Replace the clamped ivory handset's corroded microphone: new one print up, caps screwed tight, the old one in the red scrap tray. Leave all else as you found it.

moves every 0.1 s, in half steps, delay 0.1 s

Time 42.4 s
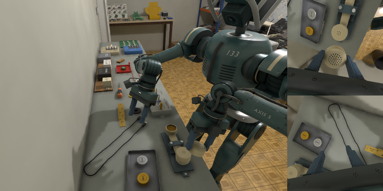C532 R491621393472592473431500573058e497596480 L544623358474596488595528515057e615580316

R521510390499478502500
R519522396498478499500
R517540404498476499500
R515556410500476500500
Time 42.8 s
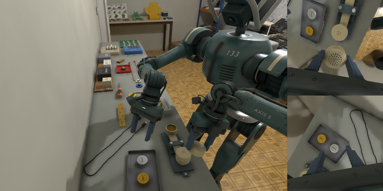C532 R495624370476592469420500561058e503593461 L544623358474596488595528515057e615580316

R514570419499478502500
R513574425497480501500
R509570442498484499500
R507558459500488500500
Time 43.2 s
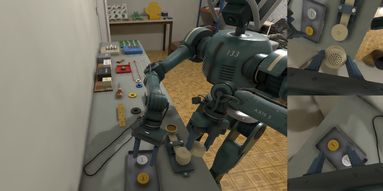C532 R498638354481592466412500547058e512595448 L544623358474596488595528515057e615580316

R502542478
R499524490497498501500
R499510497
R499504502
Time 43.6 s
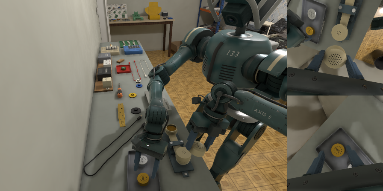C532 R499646349483592465410500544058e517597443 L544623358473596488595528515057e615580316

hold
hold
R500506500
R500512500
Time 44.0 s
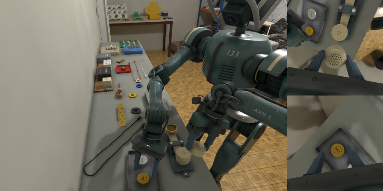C532 R499646349483592465410500544058e517597444 L544623358473596488595528515057e615580316

R500522500
R500528500
R499530502
R497524501
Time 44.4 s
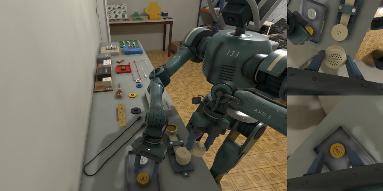C532 R499651350483592465410500544058e518599443 L544623358473596488595528515057e615580316

R498518499
R500510500
hold
hold
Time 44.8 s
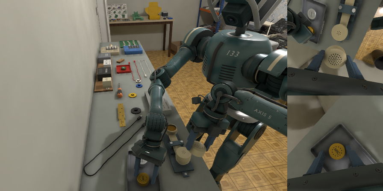C532 R499654350483592465410500544058e519600443 L544623358473596488595528515057e615580316

hold
R500500500500500500460
R500500500500500500460
R500500500500500500460
R500500500500500500460
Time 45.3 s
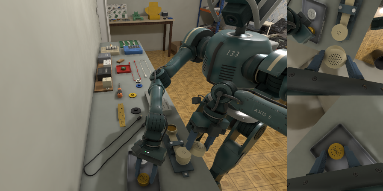C532 R499654350483592465410500544044e519600443 L544623358473596488595528515057e615580316

R500500500500500500460
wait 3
R500496500
R500488500
R501474506
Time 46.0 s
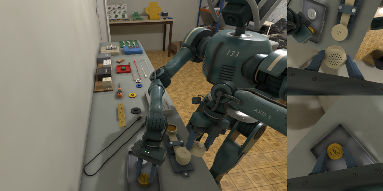C532 R499654350483592465410500544041e519600443 L544623358473596488595528515057e615580316

R507460512
R514446526
R523436538501498498500
R530432553
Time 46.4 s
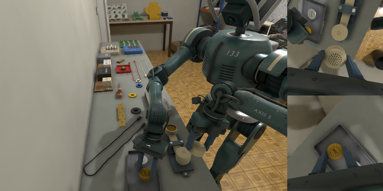C532 R500646352482592464410500544041e515599447 L544623358473596488595528515057e615580316

R537432561e464498548
R540442571
R544454576500498500500
R547472582
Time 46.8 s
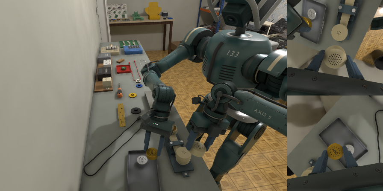C532 R507632364483592464410500543041e507598457 L544623358473596488595528515057e615580316

R549484586501498498500
R552494590
R552500593501498498500
R552506593
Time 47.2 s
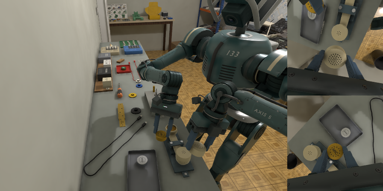C532 R517628382483592464409500542041e502600469 L544623358473596488595528515057e615580316

R552510590501498498500
R546518577
R537528564
R527534543
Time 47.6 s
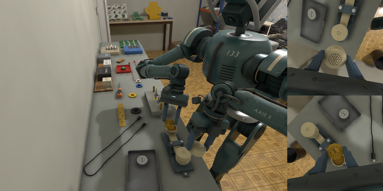C532 R527629400483591463409500541041e500604481 L544623358473596488595528515057e615580316

R516532527
R507524512
R502516504501498498500
hold
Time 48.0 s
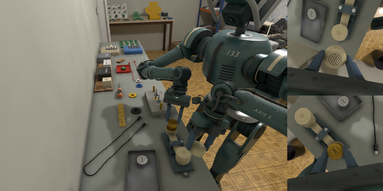C532 R530636406484592464409500541041e501608486 L544623358473596488595528515057e615580316

hold
R500500500
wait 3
R498502499
R496506500
R494508498
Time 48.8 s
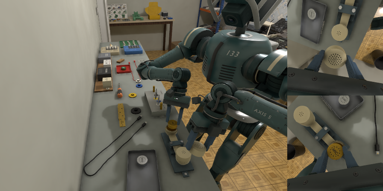C532 R530637406484592464408500540041e501609487 L544623358473596488595528515057e615580316

R497510498
R498510499
R500510500
R500510500
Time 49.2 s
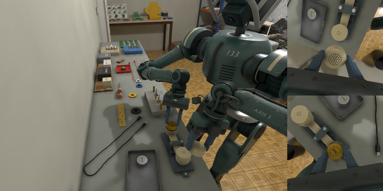C532 R530639406484592464408500540041e502609488 L544623358473596488595528515057e615580316

R500510500
R500510500
R500508500
R500506500
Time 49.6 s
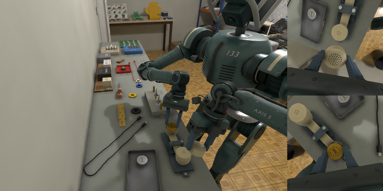C532 R530641406484592464408500540041e502610488 L544623358473596488595528515057e615580316

hold
hold
R500502500500500500517
hold
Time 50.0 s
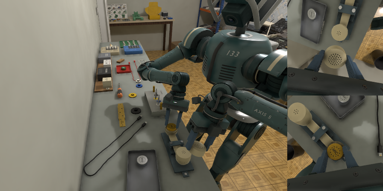C532 R530641406484592464408500540041e502610488 L544623358473596488595528515057e615580316

R500502500
hold
hold
hold
R500492500
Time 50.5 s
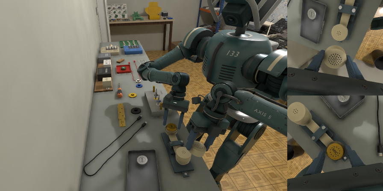C532 R530642406484592464408500540058e502611489 L544623358473596488595528515057e615580316

R499484502
R494468506500502500500 L499500502
R487458513501506498500 L498500506
R476448527501514498500 L494502520502502497500
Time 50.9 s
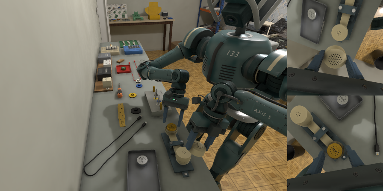C532 R529637407484592464409500541058e501609488 L544623358473596488595528515057e615580316

R462444545501520498500 L491504537502504494500
R447448561503526499500e481460552 L483506563502504489500
R435454572503532499500e481448571 L478508583504506486500
R429464581501536498500e491456584 L473510597505508484500
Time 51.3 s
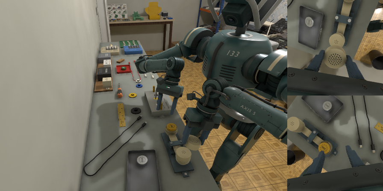C532 R520626417479592468416500555058e498603494 L541624368478597490596523513057e606582317

R427472584502536497500 L474512604508508484500
R425480587504534498500 L474514607508508484500
R424486589503534499500 L474516604508508484500
R424490589503536499500 L475522598505508484500
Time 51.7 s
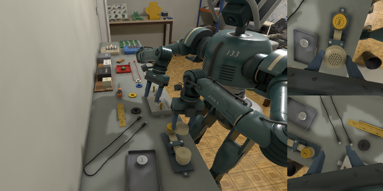C532 R505620434474593475433501574058e498596513 L536626389490599495599511508057e583584326

R425490587503536499500 L477528588504508486500e428514561
R430490579504532498500 L481536566505506489500e451516547
R441492569501528498500 L488540545504504493500
R459494550501520498500 L495542523
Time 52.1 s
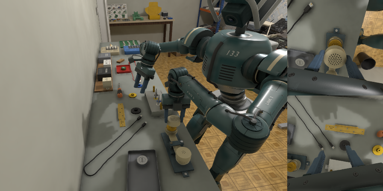C532 R490618452470594483453500588058e504591531 L532633405499600499600501503057e568588339

R473494530502512501500 L498540511
R487498513 L499532502
L499526497
L499520497
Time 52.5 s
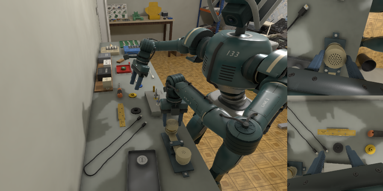C532 R485618458469594486459500591058e507589537 L531640408500600499600500503057e567592341

L500514500
R500500500 L500510500
hold
L500510500499500497500
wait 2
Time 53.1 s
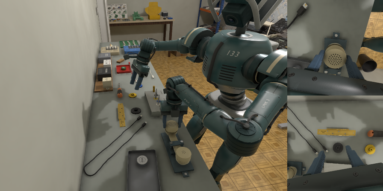C532 R486617458468594486459500591058e507589537 L531642407499600499600501503057e567593341

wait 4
R497500498
hold
hold
hold
L499510502501516498500
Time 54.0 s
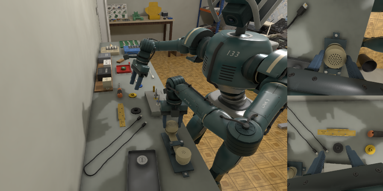C532 R485617458468594486459500591058e506589537 L531642407499600499600501503057e567593341

L498510503501534498500
L499510502499542497500
L499504502500542500500
L499504502501552498500
